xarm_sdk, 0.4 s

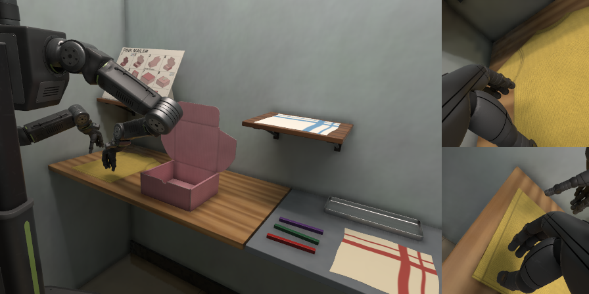R 285 -174 63, 0 0 -100, 49 87 0, 28, tips 13 19 105, 18 60 105, 3 59 106, -10 60 102, -23 62 92. L 408 -45 98, 0 0 -100, -100 0 0, 81, tips 13 10 103, 18 -89 104, 3 -90 105, -11 -90 102, -24 -88 86. Base. Camera -782 -742 528, 95 9 -29, 11 -99 7
right.set_servo_cartesian([284.6, -174.1, 63.1, -179.8, 0.1, 150.8])
right.set_gripper_position(294)
right.move_thumb(12.7, 19.0, 104.7)
right.move_index(17.7, 59.6, 105.2)
right.move_middle(3.4, 59.5, 105.6)
right.move_ring(-10.4, 59.6, 102.3)
right.move_little(-23.2, 62.1, 92.1)
left.set_servo_cartesian([407.6, -44.7, 98.3, 179.9, 0.0, -90.0])
left.set_gripper_position(850)
left.move_thumb(12.7, 10.3, 103.3)
left.move_index(17.7, -89.0, 104.3)
left.move_middle(3.3, -89.5, 105.3)
left.move_ring(-10.5, -90.1, 102.1)
left.move_little(-23.7, -87.9, 85.7)
base.move(0.0, 0.0, 0.0)

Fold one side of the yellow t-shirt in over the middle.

right.set_servo_cartesian([276.0, -150.7, 63.6, -179.9, 0.1, 150.9])
right.set_gripper_position(296)
right.move_thumb(13.1, 19.3, 104.8)
right.move_index(17.6, 60.2, 105.5)
right.move_middle(3.4, 60.0, 105.9)
right.move_ring(-10.4, 59.3, 102.3)
right.move_little(-23.1, 61.9, 92.1)
left.set_servo_cartesian([407.8, -45.3, 98.2, 179.9, 0.0, -90.1])
base.move(6.5, -18.5, 0.1)
